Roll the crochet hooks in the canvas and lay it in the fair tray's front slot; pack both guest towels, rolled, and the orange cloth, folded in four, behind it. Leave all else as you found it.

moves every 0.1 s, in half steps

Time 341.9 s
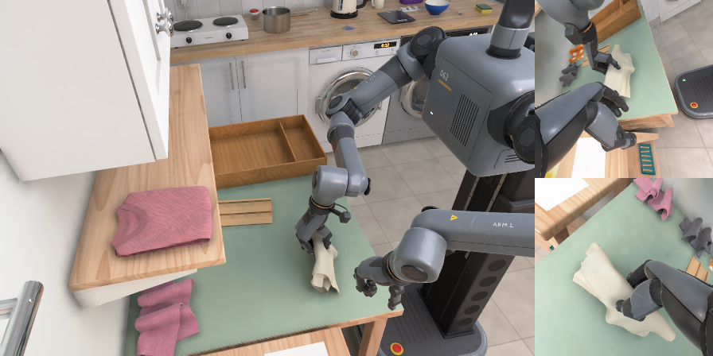C539 R528700419542590508411543483005t517538622i525560624m506558624r486558621e551648509 L553682369512598483557479421043t517483624i526423625m506424625r487460567e633589330

R500498500
hold
hold
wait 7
R500496502500500502500
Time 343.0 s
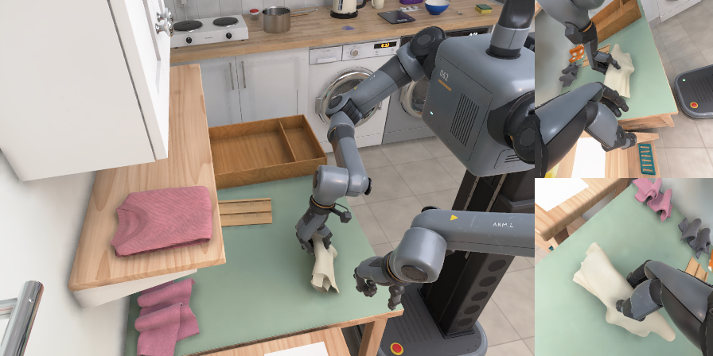C539 R528700419542591508411542483005t517538622i525560624m506558624r486558621e551648509 L553682369512598483557479421043t517483624i526423625m506424625r487460567e633589330

R500492502
R502488502502498504500
R500486504503496506500
R500482504503494508500
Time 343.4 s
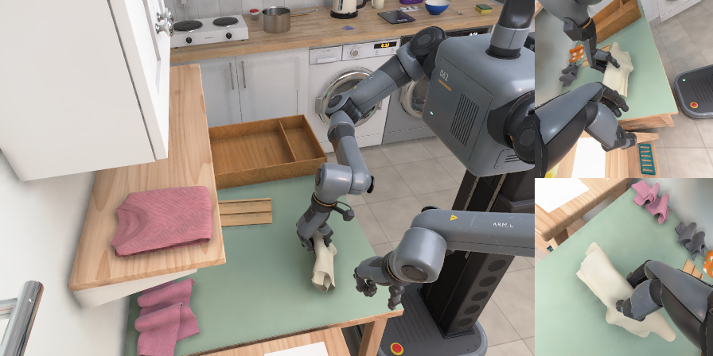C539 R528698419539592509410540482005t517538622i525560624m506558624r486558621e551647509 L553682369512598483557479421043t517483624i526423625m506424625r487460567e633589330

R500480504505494510500
R502478504505494510500e488484503
R501478506505494510500i499490497
R501476506503494508500
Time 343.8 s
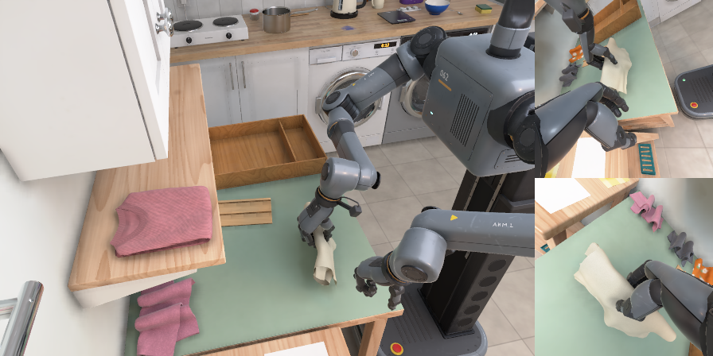C539 R527693420531594514408533479005t517538622i525560624m506558624r486558621e549645510 L553682369512598483557479421043t517483624i526423625m506424625r487460567e633589330

R501478506503494508500t501515495
R500478504505494510500
R500480504505494510500
R500482504503496508500m500495498
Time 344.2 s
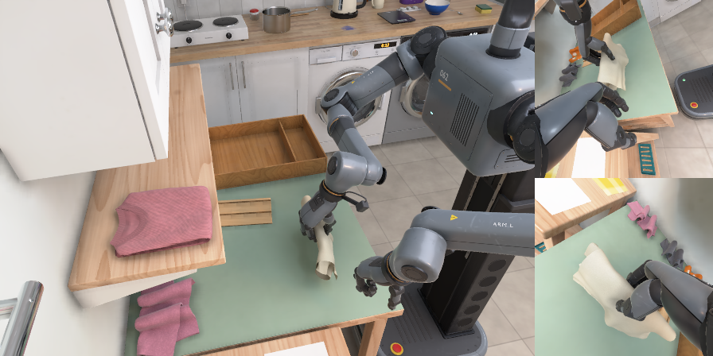C539 R527689422524596518407528475005t517537623i525559624m506558624r486558621e547643510 L553682369512598483557479421043t517483624i526423625m506424625r487460567e633589330

R500484504503496506500
R500488502502496504500
R500490502502498504500
hold
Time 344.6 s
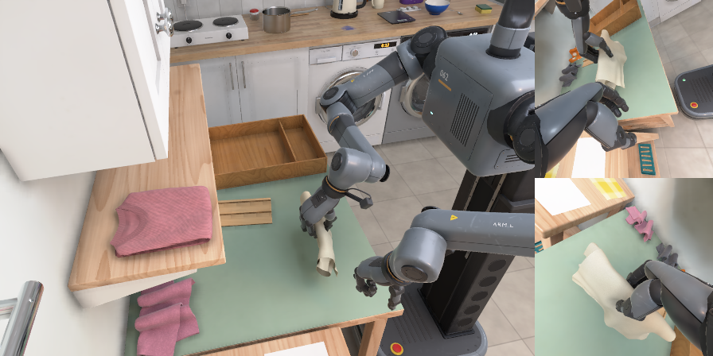C539 R527686422519596520407524474005t517537623i525559624m506558624r486558621e546641510 L553682369512598483557479421043t517483624i526423625m506424625r487460567e633589330

R502498500500500500500
hold
hold
hold
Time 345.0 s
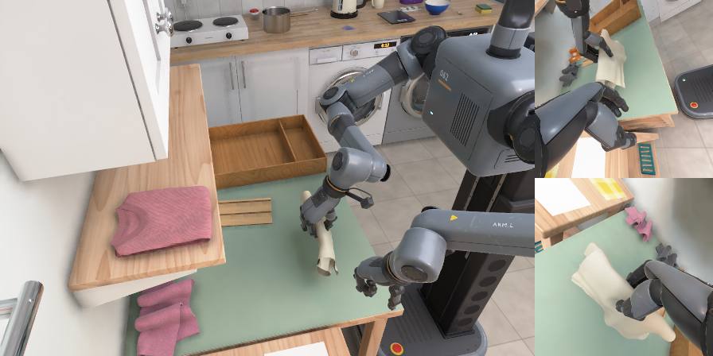C539 R527686422519596520407524474005t517537623i525559624m506558624r486558621e546642510 L553682369512598483557479421043t517483624i526423625m506424625r487460567e633589330

hold
hold
hold
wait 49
R499496506498500500500
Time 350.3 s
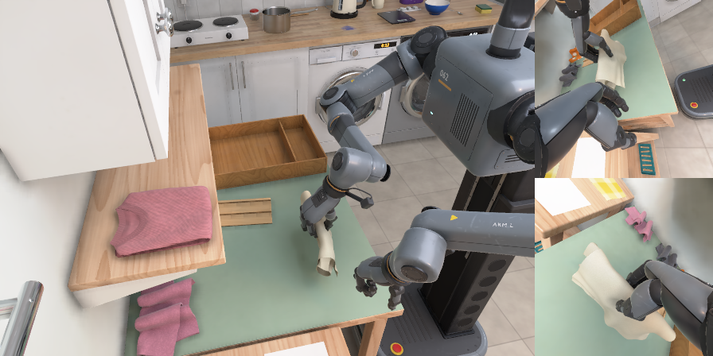C539 R527686422519596520407524474005t517537623i525559624m506558624r486558621e546642510 L553682369512598483557479421043t517483624i526423625m506424625r487460567e633589330

R497492514494500501500
R496488521492502501500
R495484527490502499500
R494480535488502499500
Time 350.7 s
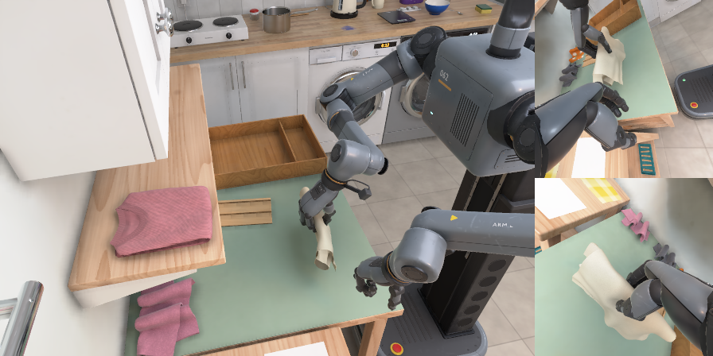C539 R527684426519597514406522473005t517537623i525559624m506558624r486558621e547642517 L553682369512598483557479421043t517483624i526423625m506424625r487460567e633589330

R494478541484502502500
R493476547480502502500
R492472555480502500500e523494582
R492474559480502500500e529490583
